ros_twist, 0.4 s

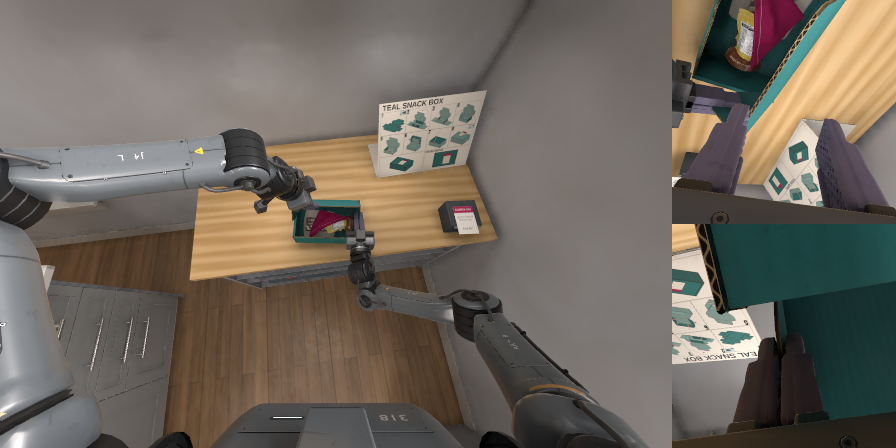R 536 -83 124, 99 -1 -17, 1 100 -1, 6. L 521 72 307, 30 -26 -92, 92 32 21, 51. Base. Head 0 69. Camera 216 0 874, 36 0 -93, 0 -100 0

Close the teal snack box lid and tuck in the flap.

right_twist: {linear: {x: 0.000, y: 0.000, z: 0.000}, angular: {x: 0.00, y: 0.00, z: 0.00}}
right_gripper: {position: 0.000}
left_twist: {linear: {x: 0.089, y: -0.131, z: -0.017}, angular: {x: 0.35, y: 0.29, z: -0.71}}
left_gripper: {position: 0.051}
cmd_vel: {linear: {x: 0.000, y: 0.000}, angular: {z: 0.000}}
head: {pan: 0.00, tilt: 0.00}
